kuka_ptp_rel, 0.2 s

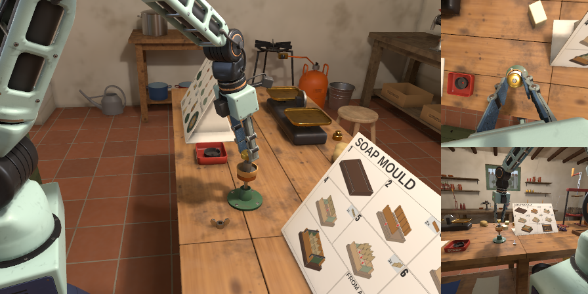R joints 19 23 38 107 -26 40 -153, 553 106 165, 29 3 -96, 11 -99 0, 37. Torso joints 330. Camera 180 -560 577, 36 80 -47, 92 -39 3

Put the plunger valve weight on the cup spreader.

PTP_REL {A1 -0.22, A2 0.31, A3 -0.24, A4 0.19, A5 -0.38, A6 -0.43, A7 0.33}
GRIP(0.0)
